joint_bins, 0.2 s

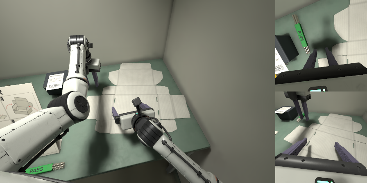R joints 18 5 -57 99 -8 -56 40, 481 120 52, 67 45 -59, 47 -87 -13, 124. L joints 53 -3 30 51 -29 -95 -10, 602 350 42, 4 7 -100, 21 -98 -6, 38. Torso joints 398. Base. Head 10 50. Camera 146 13 582, 63 11 -77, 17 -98 0

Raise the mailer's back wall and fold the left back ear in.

123 128 125 128 106 120 130 247 131 126 126 121 126 122 130 71 128 128 128 128 128 128
